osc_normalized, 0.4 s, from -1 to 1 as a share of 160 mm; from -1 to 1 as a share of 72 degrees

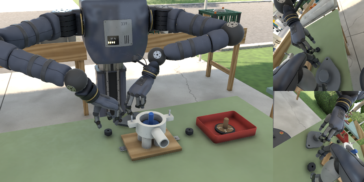R 413 -114 54, 0 0 -100, -20 98 0, 47, tips 15 16 124, 23 78 125, 6 77 125, -10 40 66, -21 39 59. L 348 14 59, 0 0 -100, -53 85 1, 56, tips 15 -11 125, 23 -82 126, 6 -82 126, -10 -40 66, -21 -39 59. Base. Camera 1221 -243 558, -87 26 -42, 28 96 0

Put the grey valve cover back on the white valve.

[0.000, 0.000, 0.000, 0.000, 0.000, 0.000, 0.01, 0.000, 0.000, 0.000, 0.000, 0.000, 0.000, 0.000, 0.000, 0.000, 0.000, 0.000, 0.000, 0.000, 0.000, 0.000, -0.001, 0.004, -0.163, 0.000, 0.000, -0.007, 0.14, 0.001, -0.026, 0.000, 0.000, 0.040, 0.000, 0.000, 0.035, 0.000, 0.000, 0.000, 0.000, 0.000, 0.000, 0.000, 0.000, 0.000, 0.000]
